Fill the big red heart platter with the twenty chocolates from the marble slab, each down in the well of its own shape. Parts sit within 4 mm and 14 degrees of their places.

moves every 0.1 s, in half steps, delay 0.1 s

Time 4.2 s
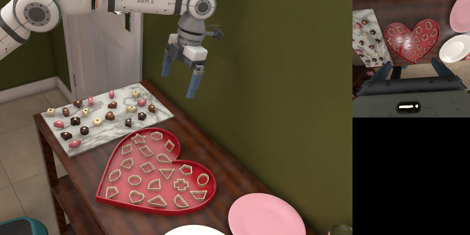C539 R511642463483598488558500419110e429586454

R455506550
R438510568
R424514588
R415516597
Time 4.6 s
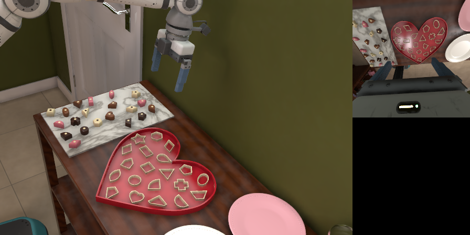C539 R501644474483598488558500419110e422580457

R412518600
R410518599
R413520598
R413522598
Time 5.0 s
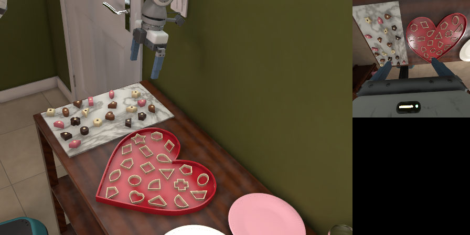C539 R483648494484598488558500419110e411572464

R413522598
R413522598
R418518592
R427518581
